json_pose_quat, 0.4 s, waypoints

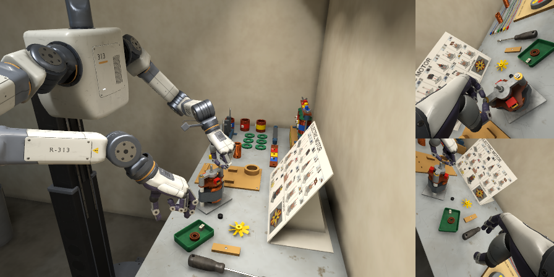R 440 -305 195, -2 -2 -100, 87 50 -3, 54, tips 15 12 124, 24 82 126, 6 81 126, -10 40 66, -21 39 59. L 492 66 130, 3 6 -100, -82 58 1, 4, tips 17 -33 106, 19 -60 107, 6 -45 63, -10 -42 56, -22 -41 51. Base. Camera 668 -846 644, -22 89 -39, 97 24 -1
{"right": {"position": [0.440, -0.305, 0.195], "rotation": [0.003, -0.501, -0.865, 0.016], "gripper": 0.054, "thumb": [0.015, 0.012, 0.124], "index": [0.024, 0.082, 0.126], "middle": [0.006, 0.081, 0.126], "ring": [-0.010, 0.040, 0.066], "little": [-0.021, 0.039, 0.059]}, "left": {"position": [0.492, 0.066, 0.130], "rotation": [0.027, -0.459, 0.888, 0.018], "gripper": 0.004, "thumb": [0.017, -0.033, 0.106], "index": [0.019, -0.060, 0.107], "middle": [0.006, -0.045, 0.063], "ring": [-0.010, -0.042, 0.056], "little": [-0.022, -0.041, 0.051]}, "base": [0.000, 0.000, 0.000]}

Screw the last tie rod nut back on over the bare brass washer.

{"right": {"position": [0.441, -0.305, 0.195], "thumb": [0.015, 0.013, 0.124], "middle": [0.006, 0.082, 0.126]}, "left": {"position": [0.491, 0.068, 0.132], "rotation": [0.021, -0.790, 0.612, 0.027], "gripper": 0.000, "thumb": [0.017, -0.034, 0.107], "index": [0.019, -0.056, 0.108], "middle": [0.006, -0.043, 0.075], "ring": [-0.010, -0.040, 0.066], "little": [-0.021, -0.039, 0.060]}}
